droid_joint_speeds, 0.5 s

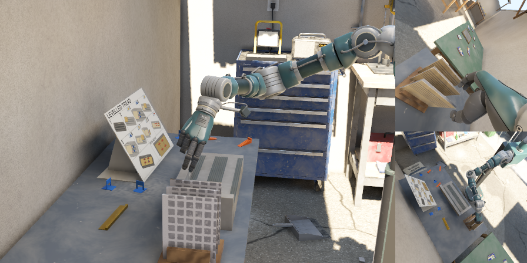R joints 9 62 3 84 60 -58 -29, 537 -546 274, 10 -32 -94, 96 28 1, 58, tips 15 10 124, 24 81 126, 6 84 125, -10 40 66, -21 39 60. Torso joints 874. Base. Camera 1713 35 809, -85 -41 -32, -44 90 1

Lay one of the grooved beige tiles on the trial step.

[-0.03, -0.07, -0.04, -0.04, -0.05, 0.09, -0.02, 0.59, 0.000, 0.010, 0.000, 0.000, -0.008, 0.000, 0.000, -0.016, 0.000, 0.000, 0.000, 0.000, 0.000, 0.000, 0.000, 0.000, 0.000, 0.000, 0.000]
